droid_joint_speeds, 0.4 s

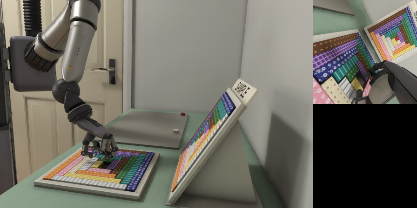R joints 146 38 -75 120 -57 42 27, 171 -558 28, -11 -13 -98, 79 -61 -1, 19, tips 14 16 91, 14 60 92, 5 37 58, -9 35 51. Torso joints 720. Base. Camera 18 -1165 302, 46 87 -19, 89 -46 3

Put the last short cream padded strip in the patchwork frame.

[-0.01, -0.20, 0.33, -0.01, -0.37, -0.06, 0.01, 0.79, 0.000, 0.002, 0.000, 0.000, 0.000, 0.000, 0.000, 0.000, 0.003, 0.000, -0.001, 0.005, 0.000, 0.000, 0.000, 0.000]
